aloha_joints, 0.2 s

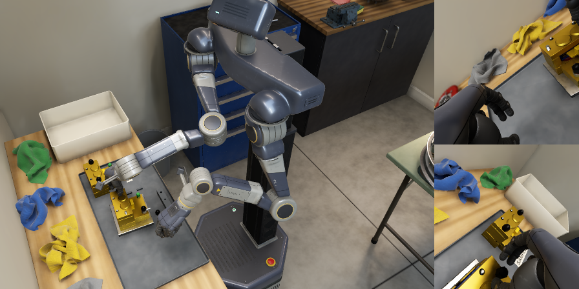R joints -66 73 94 64 -114 -73 86, 520 -71 119, 0 -1 -100, 23 -97 1, 30, tips 20 24 124, 24 68 126, 6 69 125, -10 41 63, -22 40 58. L joints 90 19 -103 121 7 -81 21, 416 189 123, 0 0 -100, -100 0 0, 28, tips 15 -25 124, 23 -68 126, 6 -68 126, -10 -40 66, -22 -39 60. Torso joints 646. Base. Camera 638 915 1272, -34 -62 -71, -88 48 0
[1.570, 0.335, -1.796, 2.117, 0.123, -1.406, 0.362, 0.29, 0.015, -0.025, 0.124, 0.023, -0.068, 0.126, 0.006, -0.068, 0.126, -0.010, -0.040, 0.066, -0.022, -0.039, 0.060, -1.146, 1.266, 1.641, 1.122, -1.990, -1.266, 1.496, 0.31, 0.020, 0.024, 0.124, 0.024, 0.068, 0.126, 0.006, 0.069, 0.125, -0.010, 0.041, 0.063, -0.022, 0.040, 0.058, 0.646, 0.000, 0.000, 0.000]

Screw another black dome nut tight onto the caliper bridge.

[1.559, 0.331, -1.783, 2.121, 0.123, -1.415, 0.359, 0.29, 0.015, -0.025, 0.124, 0.023, -0.068, 0.126, 0.006, -0.068, 0.126, -0.010, -0.040, 0.066, -0.021, -0.039, 0.060, -1.240, 1.271, 1.696, 1.291, -1.921, -1.050, 1.179, 0.37, 0.019, 0.018, 0.125, 0.024, 0.068, 0.126, 0.006, 0.070, 0.125, -0.010, 0.041, 0.065, -0.021, 0.040, 0.059, 0.645, 0.000, 0.000, 0.000]
